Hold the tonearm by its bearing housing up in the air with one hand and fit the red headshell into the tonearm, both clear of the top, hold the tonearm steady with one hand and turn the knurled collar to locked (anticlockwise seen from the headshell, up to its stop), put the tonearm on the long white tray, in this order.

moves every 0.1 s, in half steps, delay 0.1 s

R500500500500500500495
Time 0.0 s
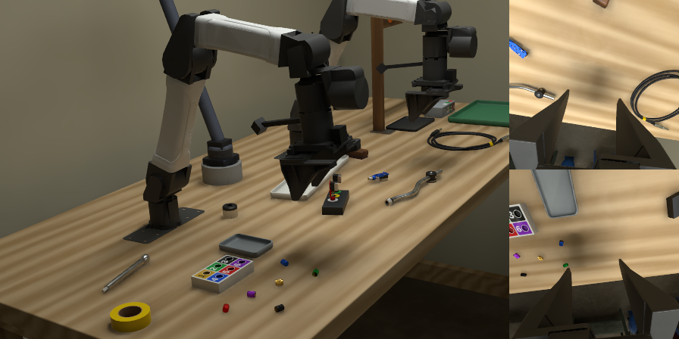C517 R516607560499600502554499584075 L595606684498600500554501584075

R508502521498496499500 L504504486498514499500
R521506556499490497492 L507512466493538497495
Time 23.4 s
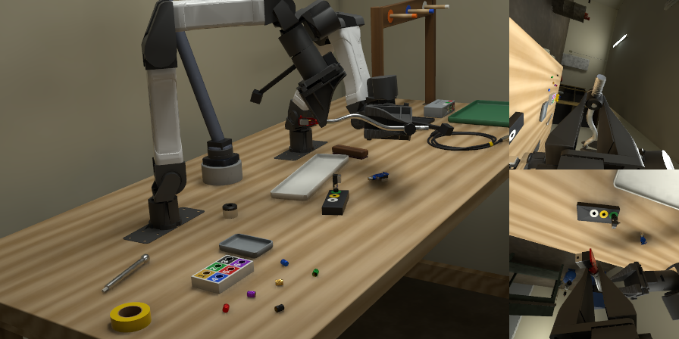C517 R530592609538589474496529595014 L575594612479491403511401507023

R489492486406484508500
R490490489408484509500
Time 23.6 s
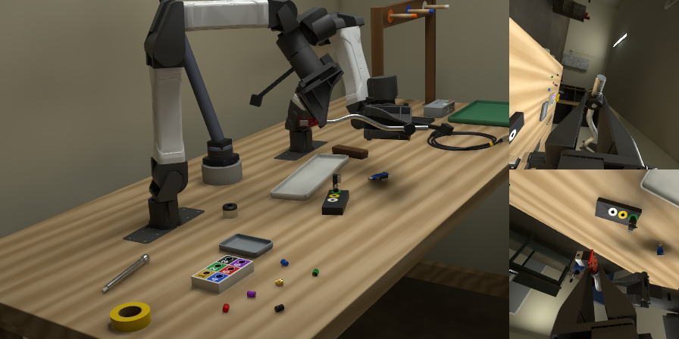C517 R530591607540578452491556582014 L574594612479491403511401507023

R493490492409484507500
R495490498411484503500
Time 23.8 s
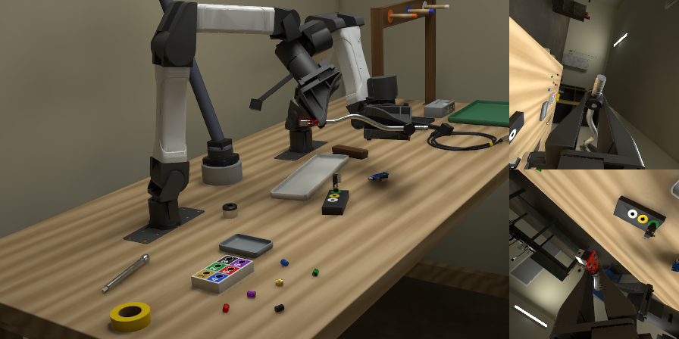C517 R530590606542565437488573568014 L574594612478491403511401507023

R497490501413486502500
R502492505422486502506
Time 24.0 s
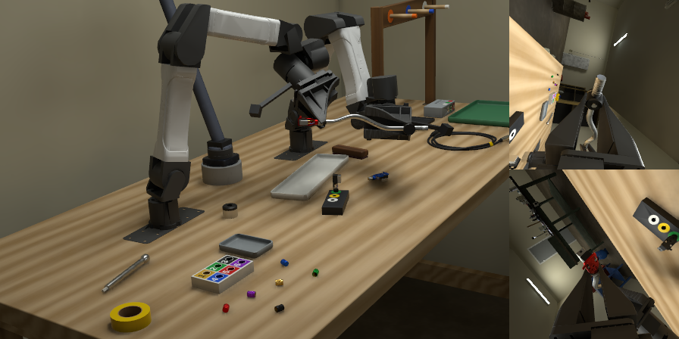C517 R530588606547540421485592537014 L574594612478491403511401507023

R505494509436488501500
R505500509460490501500
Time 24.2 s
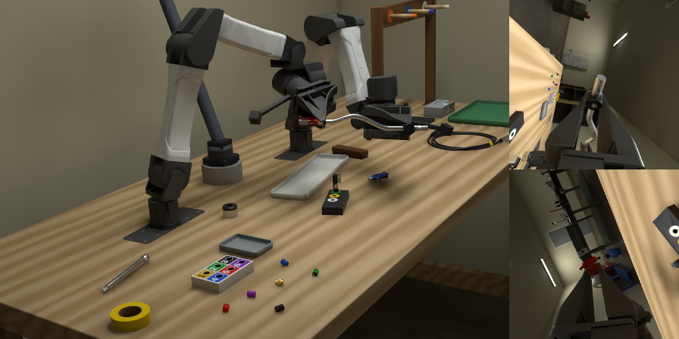C517 R530586606550520416483598513014 L574594612478491403511401507023

R505506509
R506510507494498499500
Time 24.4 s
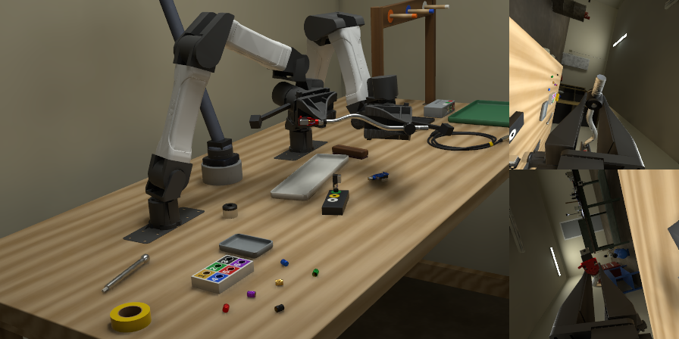C517 R530586606551512415482598503014 L575594612479491403511401507023

hold
hold
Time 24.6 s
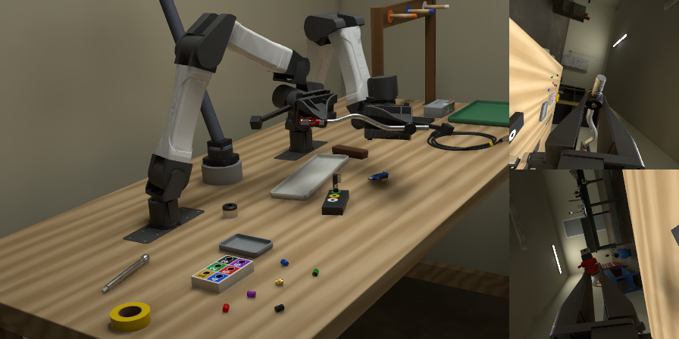C517 R530585606552510415482598500014 L575594612479491403511401507023

R507512508
hold
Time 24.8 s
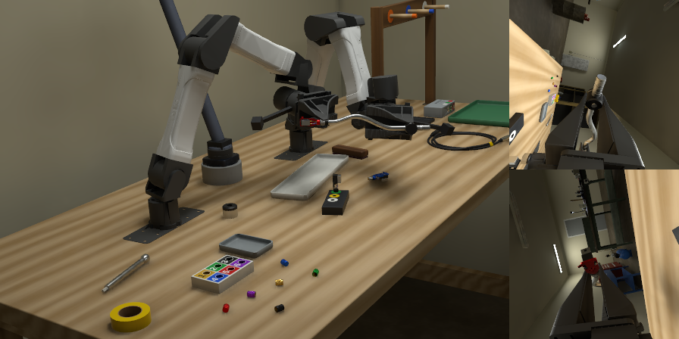C517 R530585606552509415481598499014 L575594612480491403511401507023

hold
R514516513503500497526
